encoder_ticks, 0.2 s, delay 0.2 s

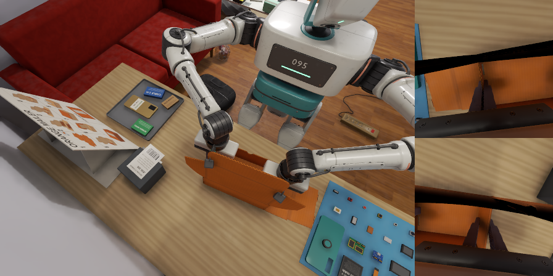R joints 103 24 -102 86 102 -84 52, 500 -100 48, 1 0 -100, 14 -99 0, 24. L joints 113 26 -120 97 109 -69 70, 467 120 15, 0 0 -100, 14 -99 0, 2. Torso joints 207. Base. Camera 741 20 735, -40 -25 -88, -53 85 0
3218,2321,884,3028,3206,1094,2643,24,3330,2342,681,3147,3292,1261,2843,2,207,0,0,2048

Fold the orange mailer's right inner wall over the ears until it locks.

3202,2331,871,3025,3200,1110,2628,0,3318,2340,673,3145,3282,1274,2844,0,204,0,0,2048
